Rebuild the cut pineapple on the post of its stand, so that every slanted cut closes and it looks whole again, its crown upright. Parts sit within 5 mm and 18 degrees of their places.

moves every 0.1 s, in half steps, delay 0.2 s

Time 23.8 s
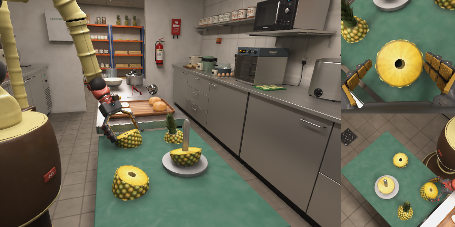C519 R454601464554578469440511421132e394446459

hold
hold
hold
R496496497500500500475
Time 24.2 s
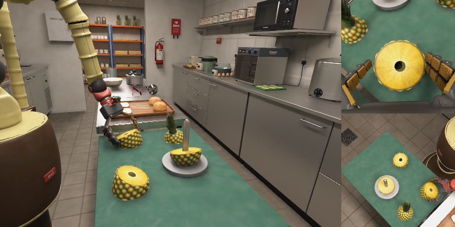C519 R456602463554578470440511421132e395448459

hold
hold
hold
R499498498
hold
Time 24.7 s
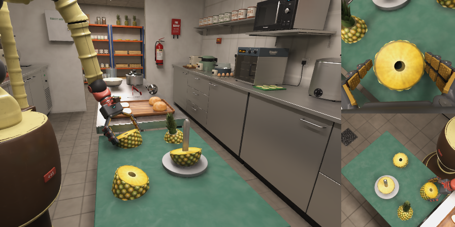C519 R455602463554578469440511421128e395448459

hold
R499498498
hold
hold
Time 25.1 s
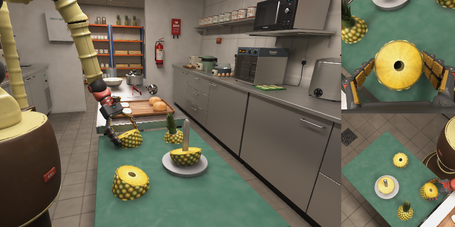C519 R455602463554578470440511421115e395448459

hold
R499494498
R498486496500500500490
R498470496
R498452496
